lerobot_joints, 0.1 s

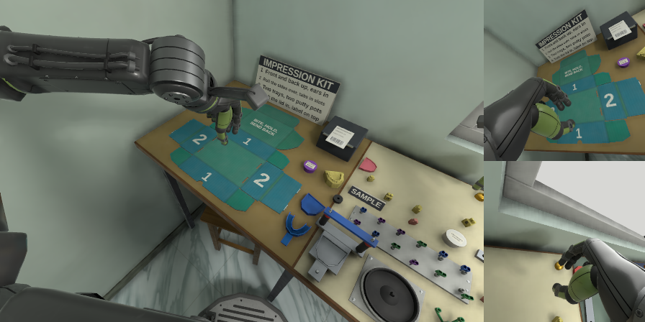R joints 99 68 -117 78 58 -63 83, 522 -571 84, 0 0 -100, 51 -86 0, 35, tips 15 22 124, 23 72 126, 6 72 126, -10 40 66, -22 39 60. L joints 109 44 -97 125 69 -76 75, 442 104 227, 0 0 -100, -98 18 0, 24, tips 15 -28 125, 24 -66 126, 6 -66 125, -10 -40 66, -22 -39 60. Torso joints 445. Base. Camera 98 12 559, 63 11 -77, 17 -98 0
{"right_j1.pos": 98.9, "right_j2.pos": 68.4, "right_j3.pos": -116.5, "right_j4.pos": 78.4, "right_j5.pos": 58.4, "right_j6.pos": -62.8, "right_j7.pos": 82.8, "right_grip.pos": 36, "right_thumb_x.pos": 14.9, "right_thumb_y.pos": 22.0, "right_thumb_z.pos": 124.3, "right_index_x.pos": 23.2, "right_index_y.pos": 71.6, "right_index_z.pos": 125.9, "right_middle_x.pos": 6.1, "right_middle_y.pos": 71.6, "right_middle_z.pos": 125.5, "right_ring_x.pos": -10.1, "right_ring_y.pos": 40.2, "right_ring_z.pos": 66.2, "right_little_x.pos": -21.6, "right_little_y.pos": 39.1, "right_little_z.pos": 59.7, "left_j1.pos": 109.3, "left_j2.pos": 43.6, "left_j3.pos": -96.9, "left_j4.pos": 125.1, "left_j5.pos": 69.2, "left_j6.pos": -76.0, "left_j7.pos": 75.3, "left_grip.pos": 25, "left_thumb_x.pos": 14.7, "left_thumb_y.pos": -27.5, "left_thumb_z.pos": 124.8, "left_index_x.pos": 23.7, "left_index_y.pos": -66.4, "left_index_z.pos": 125.5, "left_middle_x.pos": 5.9, "left_middle_y.pos": -66.5, "left_middle_z.pos": 125.1, "left_ring_x.pos": -9.7, "left_ring_y.pos": -40.0, "left_ring_z.pos": 65.7, "left_little_x.pos": -21.5, "left_little_y.pos": -38.9, "left_little_z.pos": 59.5, "t1.pos": 444.6, "forward.pos": 0.0, "left.pos": 0.0, "turn_left.pos": 0.0}

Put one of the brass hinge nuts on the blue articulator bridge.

{"right_j1.pos": 97.5, "right_j2.pos": 67.0, "right_j3.pos": -115.9, "right_j4.pos": 73.3, "right_j5.pos": 59.9, "right_j6.pos": -62.4, "right_j7.pos": 82.4, "right_grip.pos": 36, "right_thumb_x.pos": 14.5, "right_thumb_y.pos": 21.7, "right_thumb_z.pos": 124.8, "right_index_x.pos": 23.2, "right_index_y.pos": 71.8, "right_index_z.pos": 125.9, "right_middle_x.pos": 6.1, "right_middle_y.pos": 71.5, "right_middle_z.pos": 125.7, "right_ring_x.pos": -10.0, "right_ring_y.pos": 40.3, "right_ring_z.pos": 66.4, "right_little_x.pos": -21.3, "right_little_y.pos": 39.0, "right_little_z.pos": 59.9, "left_j1.pos": 109.3, "left_j2.pos": 43.6, "left_j3.pos": -97.0, "left_j4.pos": 125.1, "left_j5.pos": 69.2, "left_j6.pos": -76.0, "left_j7.pos": 75.3, "left_grip.pos": 25, "left_thumb_x.pos": 14.5, "left_thumb_y.pos": -27.7, "left_thumb_z.pos": 124.8, "left_index_x.pos": 23.8, "left_index_y.pos": -66.3, "left_index_z.pos": 125.5, "left_middle_x.pos": 5.9, "left_middle_y.pos": -66.4, "left_middle_z.pos": 125.1, "left_ring_x.pos": -9.8, "left_ring_y.pos": -39.9, "left_ring_z.pos": 65.1, "left_little_x.pos": -20.6, "left_little_y.pos": -38.8, "left_little_z.pos": 59.7, "t1.pos": 444.6, "forward.pos": 0.0, "left.pos": 0.0, "turn_left.pos": 0.0}
